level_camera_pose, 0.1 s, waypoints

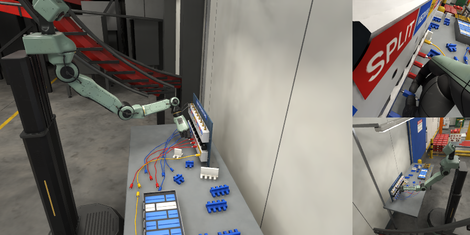R 94 827 1439, 30 94 18, 16 14 -98, 0, tips 22 42 129, 25 67 131, 9 54 76, -13 52 67. Base. Camera 885, 0 43 90, 100 -1 0
R524707610530594518516514402000t500500500i500500500m500500500r500500500 B500500500

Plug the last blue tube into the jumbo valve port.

R524707610529594518516514402000t502516492i503485490m500500501r500500501
